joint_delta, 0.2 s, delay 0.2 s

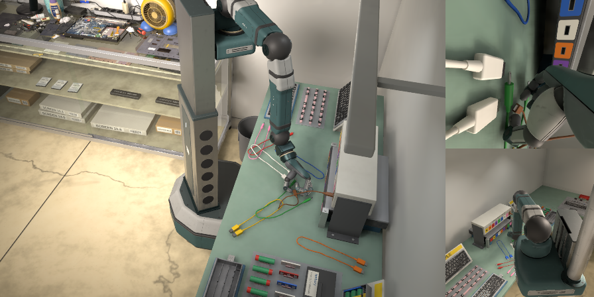R joints 83 86 86 -49 -59, 116 -597 1, -45 -55 -70, 77 -63 0, 17, tips 17 24 106, 17 70 108, 6 43 74. Torso joints 858. Base. Camera -495 -1496 1255, 24 68 -69, 95 -33 0

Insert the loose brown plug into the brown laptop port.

R496500496504499491t501505500i501492500m499501500
